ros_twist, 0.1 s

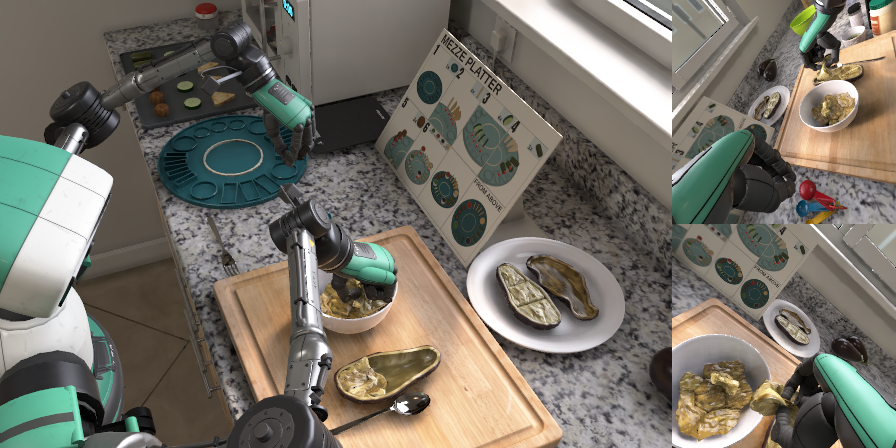R 512 -41 146, -1 0 -100, 100 -1 -1, 0, tips 17 34 107, 19 54 108, 7 43 73, -10 40 65, -21 40 59. L 500 259 210, 1 -1 -100, -65 76 -1, 0, tips 15 -41 124, 21 -51 126, 4 -50 125, -12 -51 122, -28 -53 109. Base. Camera 191 -708 973, 28 68 -67, 92 -38 0

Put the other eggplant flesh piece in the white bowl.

right_twist: {linear: {x: -0.021, y: 0.171, z: -0.017}, angular: {x: 0.00, y: 0.00, z: 0.00}}
right_gripper: {position: 0.000}
right_thumb: {thumb_x: 0.000, thumb_y: 0.000, thumb_z: 0.000}
right_index: {index_x: 0.000, index_y: 0.000, index_z: 0.000}
right_middle: {middle_x: 0.000, middle_y: 0.000, middle_z: 0.000}
right_ring: {ring_x: 0.000, ring_y: 0.000, ring_z: 0.000}
right_little: {little_x: 0.000, little_y: 0.000, little_z: 0.000}
left_twist: {linear: {x: 0.000, y: 0.000, z: 0.000}, angular: {x: 0.00, y: 0.00, z: 0.00}}
left_gripper: {position: 0.000}
left_thumb: {thumb_x: 0.000, thumb_y: 0.000, thumb_z: 0.000}
left_index: {index_x: 0.000, index_y: 0.000, index_z: 0.000}
left_middle: {middle_x: 0.000, middle_y: 0.000, middle_z: 0.000}
left_ring: {ring_x: 0.000, ring_y: 0.000, ring_z: 0.000}
left_little: {little_x: 0.000, little_y: 0.000, little_z: 0.000}
cmd_vel: {linear: {x: 0.000, y: 0.000}, angular: {z: 0.00}}
